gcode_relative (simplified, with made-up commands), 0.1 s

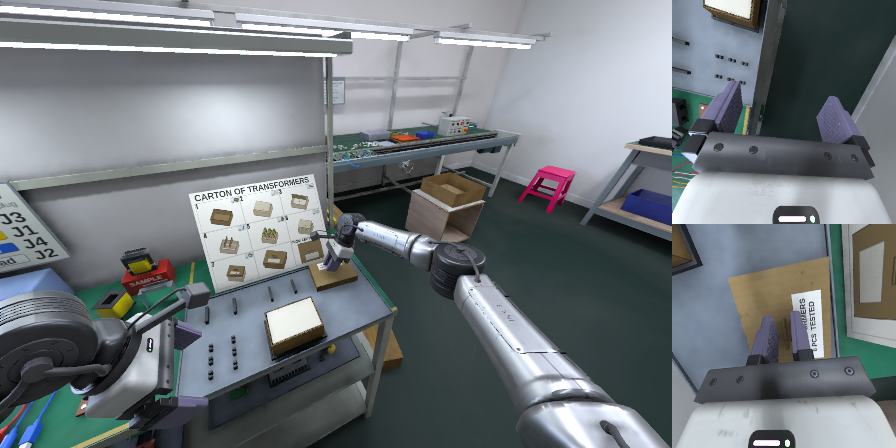R 656 -442 57, 17 40 -90, 92 -39 0, 18. L 485 -9 253, -4 -41 -91, -97 24 -6, 94. Base. Camera 225 -61 613, 61 -57 -55, -69 -73 0

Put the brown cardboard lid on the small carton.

T1 G91 G1 X-0.5 Y0.3 Z-0.6
